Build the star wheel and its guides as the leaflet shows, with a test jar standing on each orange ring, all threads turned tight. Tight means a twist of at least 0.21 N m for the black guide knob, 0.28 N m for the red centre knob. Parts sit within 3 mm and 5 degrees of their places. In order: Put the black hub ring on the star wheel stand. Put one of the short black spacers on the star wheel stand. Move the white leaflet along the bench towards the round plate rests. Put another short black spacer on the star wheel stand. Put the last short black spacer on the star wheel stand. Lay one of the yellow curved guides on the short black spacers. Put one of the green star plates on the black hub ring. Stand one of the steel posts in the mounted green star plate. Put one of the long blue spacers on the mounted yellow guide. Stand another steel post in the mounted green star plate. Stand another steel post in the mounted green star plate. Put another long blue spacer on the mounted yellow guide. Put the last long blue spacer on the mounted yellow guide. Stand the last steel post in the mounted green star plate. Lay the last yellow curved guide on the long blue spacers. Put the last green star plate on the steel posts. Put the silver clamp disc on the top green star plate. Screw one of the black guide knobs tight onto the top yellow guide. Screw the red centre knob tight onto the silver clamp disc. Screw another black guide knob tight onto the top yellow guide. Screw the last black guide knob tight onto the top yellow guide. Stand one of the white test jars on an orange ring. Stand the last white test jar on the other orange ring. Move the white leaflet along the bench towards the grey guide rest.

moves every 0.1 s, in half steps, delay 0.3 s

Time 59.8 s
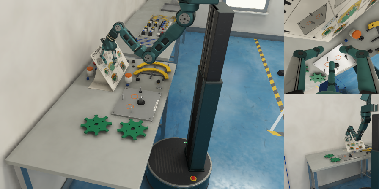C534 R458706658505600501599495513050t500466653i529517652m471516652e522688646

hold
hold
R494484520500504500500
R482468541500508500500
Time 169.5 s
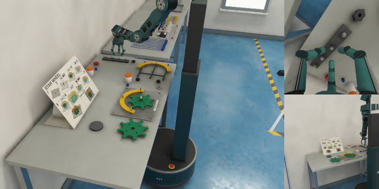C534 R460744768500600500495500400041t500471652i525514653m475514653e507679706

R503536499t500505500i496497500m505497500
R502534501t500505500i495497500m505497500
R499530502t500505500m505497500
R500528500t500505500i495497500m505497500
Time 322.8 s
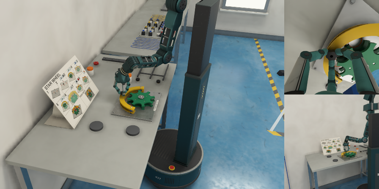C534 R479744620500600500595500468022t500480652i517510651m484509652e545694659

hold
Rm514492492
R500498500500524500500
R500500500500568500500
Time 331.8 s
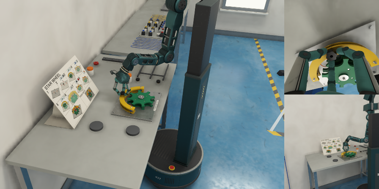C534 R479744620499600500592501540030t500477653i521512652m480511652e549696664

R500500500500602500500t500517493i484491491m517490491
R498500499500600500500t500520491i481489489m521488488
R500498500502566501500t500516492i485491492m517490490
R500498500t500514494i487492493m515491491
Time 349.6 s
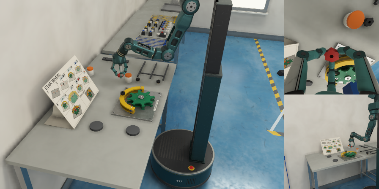C534 R473734661504600494596495471037t500474652i523513652m476514651e554692663

B440501493
B446500495
B455500496
B467500496
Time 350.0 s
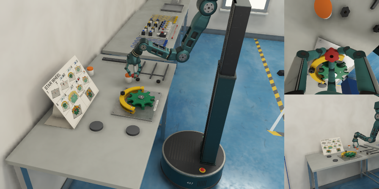C534 R500732658503600495595496469037t500474652i523513652m476514651e578692659

B482500497
hold
hold
hold
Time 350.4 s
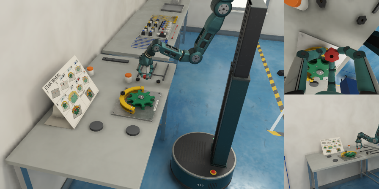C534 R518732656502600495595496468037t500474652i523513652m476514651e597692656

hold
hold
hold
hold
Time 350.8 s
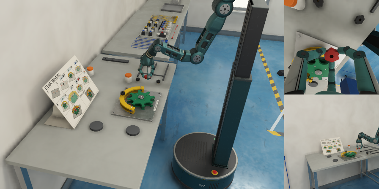C534 R519733656503600494594495468037t500474652i523513652m476514651e598692656

hold
hold
R491500474500492500500
R488496446501484503500
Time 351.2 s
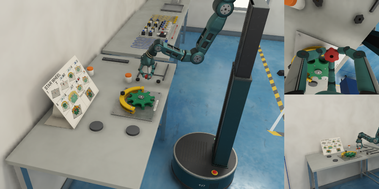C534 R520732656503600495595496468037t500474652i523513652m476514651e598692656

R482494416501476506500
R477496401499470504500
R472496390499468504500
R472500390499468504500t500515494i480488490m519490491
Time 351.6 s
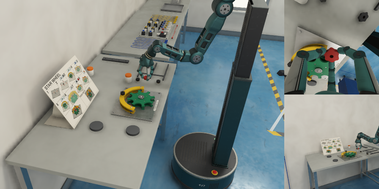C534 R518732651502600495596496473037t500474652i523513652m476514651e597691654

R475506394498470506500t500517493i477487488m522489489
R480514405498472506500t500519491i475485486m524487487
R488528432498480506500t500520491i474485485m525487486
R492536461498488503500m525487486
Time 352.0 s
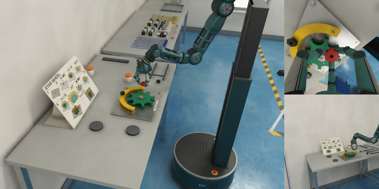C534 R512732629500600496600500495037t500474652i523513652m477514651e592689647

R497526486m525487487
hold
Rt500517493i476486488m522489490
Rt500514495i481489491m517491493
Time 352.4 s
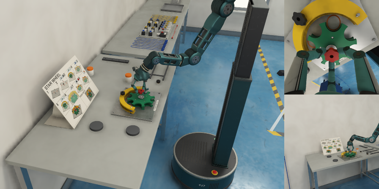C534 R509737614498600495599503510036t500474652i523513652m477513651e589687642

R500500500m518491492
R503506499m518491492
R503512499m518491492
R503514499m518491492
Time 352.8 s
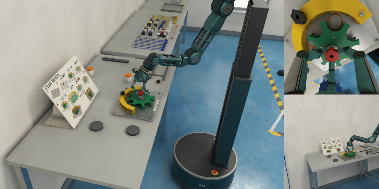C534 R509738613498600494599503511036t500474652i523513652m477514651e589686642

R500510500500502500500m518491492
R500506500500516500500m518491492
R501504498500530500500t500516493i478487489m521490490
R501504498500540500500t500518492i476486487m523488488
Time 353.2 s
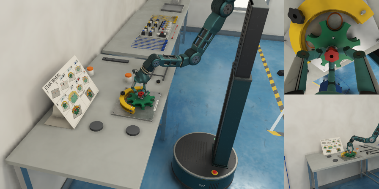C534 R509740613498600494599503510037t500474652i523513652m477514651e590687642

R500504500500542500500t500520491i474485485m526487486
R500504500500542500500m525487486
R500504500500542500500m525487487
R500504500501542498500m525487487
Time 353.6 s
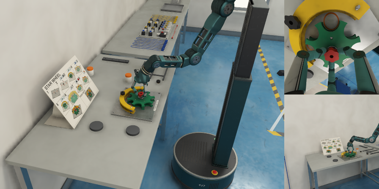C534 R509740613496600495600503493036t500474652i523513652m477513651e590686641

R500504500501540498500m525487487
R500504500500540500500m525487487
R500502500500540500500m525487487
R500498500500526500500m525487487
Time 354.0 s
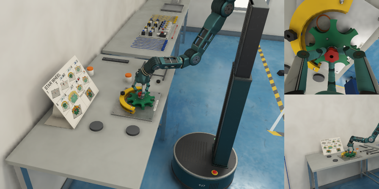C534 R509740613495600496593504464035t500475652i523513652m477513651e588685638

R500496500m525487487
R500494500t500514494i481489491m518491492
Rt500515494m519491492
Rt500517493i478487489m522489490
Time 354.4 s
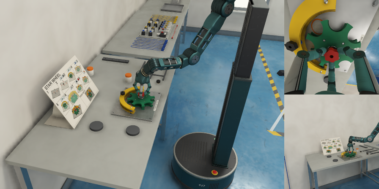C534 R509740613494600497581504442035t500475652i523513652m477513651e586683635

R500496500t500519491i475486486m524488487
R501496498499500497500t500515493i480488490m520490490
R503496495503502492500t500505498i493496497m507497497
R507496493505502489500t500499500i501500500m499500500
R511494491t500499500i501501500m498501500
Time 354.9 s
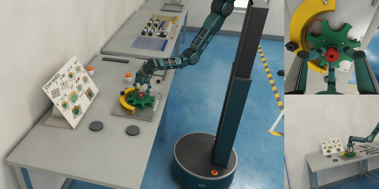C534 R509740613494600497581503442036t500474652i523513652m477513651e586683635

R514496490t500500499i502501500m498501500
R513498492t500501499i503502500m497502500
Rt500499498i506503500m495503500
Rt500499498i506504500m494503500
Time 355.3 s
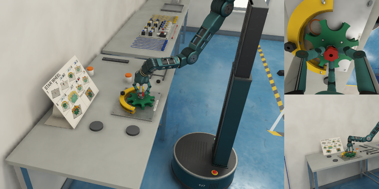C534 R510740612499600500581501441040t500469653i523513652m476514651e583681633

Rm496503501
R507500500t500501499
R527500511
R548500515
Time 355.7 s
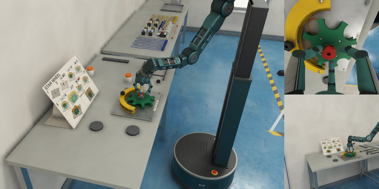C534 R511739612499600500581500441052t500463653i528516652m472516651e584681633

R559502498501500498500t500504499
R555502475t500506499
R533500450t500507499i501500500
R502500439t500507499
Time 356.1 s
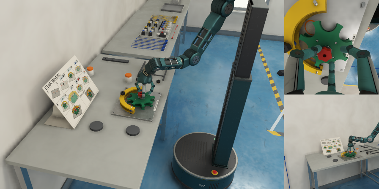C534 R516739613499600500581501441058t500460652i531518652m469518652e589684635

R469500446t500504500
R448502466
R443502498t500498501
R451500527t500496501
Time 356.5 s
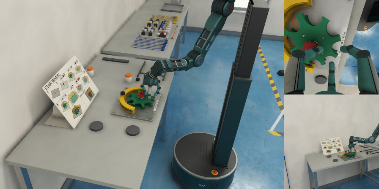C534 R523739606500600500581500441053t500467651i531518652m469518652e592685632

R473500552t500493501
R498500564500500500500t500492502
R530502559t500494501
R555502539
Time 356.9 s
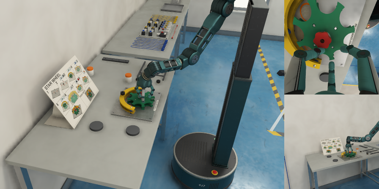C534 R513740603500600500581500441051t500470651i531518652m469518652e583679628

R562500508t500502499
R554500476t500505499
R532502449t500507499
R505502438t500508499
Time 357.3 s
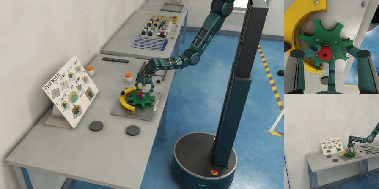C534 R516740613500600500581500442059t500458653i531518652m469518652e588684635

R470500441t500506499
R448500463t500501500
R440500496
R448502528t500496501
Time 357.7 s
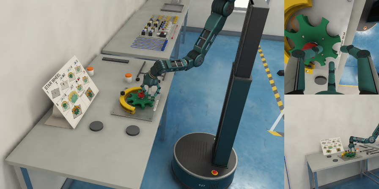C534 R523740606500600500580500441054t500465652i531518652m469518652e591685632

R473502552t500496501
R500498560t500495501
R532500557t500496501
R555502537
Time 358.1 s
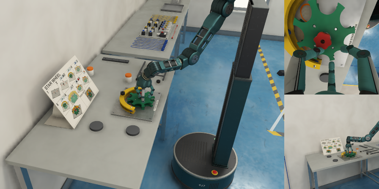C534 R512740603500600500581500441052t500468651i531518652m469518652e583679629

R562502505
R555502475t500504499
R533502450t500506499
R506502437t500507499
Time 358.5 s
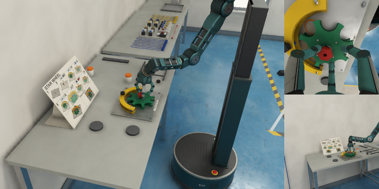C534 R516740613500600500581500441059t500459653i531518652m469518652e588684635

R472498441t500505499
R448500463
R440502496
R449502526t500496501
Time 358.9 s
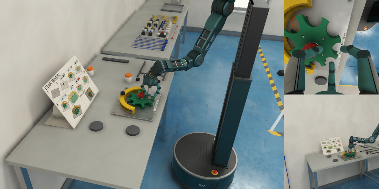C534 R523740606500600500580500441054t500466652i531518652m469518652e591685632

R473502552t500494502
R498500564t500492502
R532502557t500493501
R555504539t500498500
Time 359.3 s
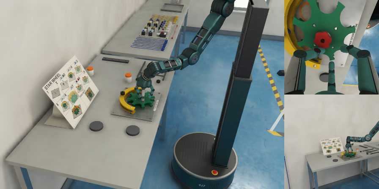C534 R512740603500600500581500442051t500470651i531518652m469518652e583679628

R563502506
R557502476t500504500
R533502450t500506499
R505500438t500508499
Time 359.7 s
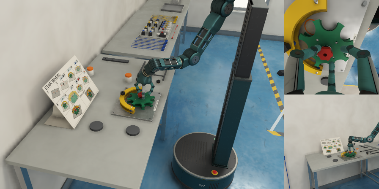C534 R515740613500600500581500441059t500458653i531518652m469518652e588684635

R471500440t500506499
R447500460t500501500
R441502494t500498501
R448502528t500496501
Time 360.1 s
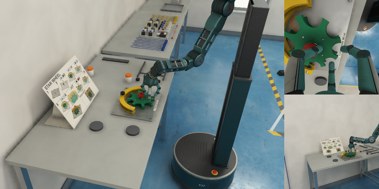C534 R523740606500600500580500440055t500465652i531518652m469518652e592685633

R472500553t500494502
R497500563t500492502
R508502549t500494501
hold
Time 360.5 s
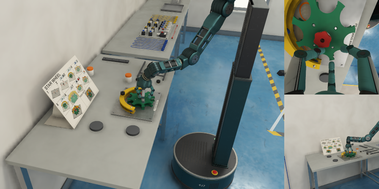C534 R513740602500600500581500442051t500470651i531518652m469518652e583679628

hold
Rt500502499
hold
Rt500504499
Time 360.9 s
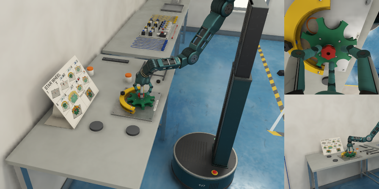C534 R512740612500600500581500442058t500460653i531518652m469518652e584681633

R514500504t500505499
R536500514
R554502509t500506499
R558502486t500506499
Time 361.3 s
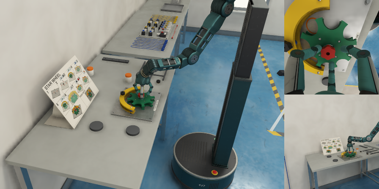C534 R512741611500600500581500441058t500460653i531518652m469518652e584681633

R547502459t500507499
R525500437t500508499
R491498434
R455500446
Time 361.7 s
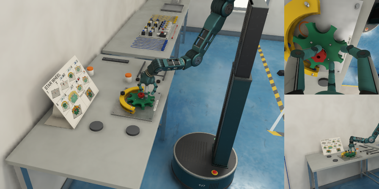C534 R520741613500600500581500441058t500460653i531518652m469518652e592686636

R435500478t500497500
R434498516
R451500549t500496500
R476504573
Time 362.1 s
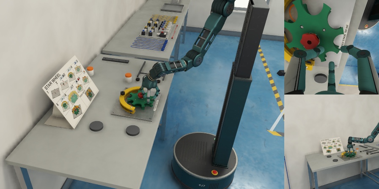C534 R520741601500600500581500441053t500468652i531518652m469518652e588682629

R493504565499484502500
R501504534499454502500
R500500507500430500500
R500500500502424501500
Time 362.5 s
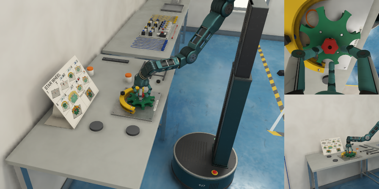C534 R509741608500600500581500441055t500464652i531518652m469518652e581678631

R498500499502424501500
R500500500500424500500
R499500502499438502500
R499500502499468502500
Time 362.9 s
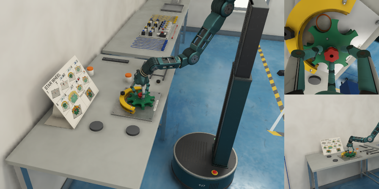C534 R510742613500600500598500480056t500463652i531518652m469518652e586684638

R502500501
hold
hold
R500500500500502500500t500504500i496498500m504498500
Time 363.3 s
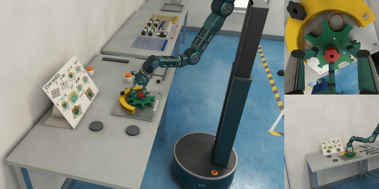C534 R509742613499600500598501521056t500463652i531518652m469518652e588686641

hold
R500500500500504500500m504498500
Rt500504500i496498500m504498500
Ri496498500m504498500
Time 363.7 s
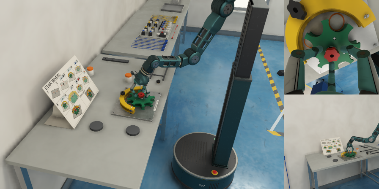C534 R509742613500600500598500521054t500464652i531518652m470517652e588686641

R500500500500502500500t500504500m504498500
R502500501500504500500t500504500i496498500m504498500
R502500501500510500500i496498500m504498500
R500500500500536500500t500504500m504498500
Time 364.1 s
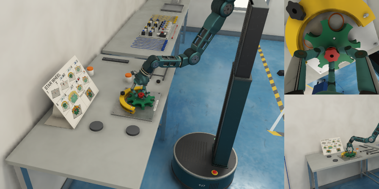C534 R509742613500600500598500519043t500469652i526515652m475515652e588686641

R500500500501564498500t500499500i499500500m501499500
R500500500501580498500t500507497i490494496m510494495
R500500500500586500500t500514494i482489491m519489490
R500500500500586500500
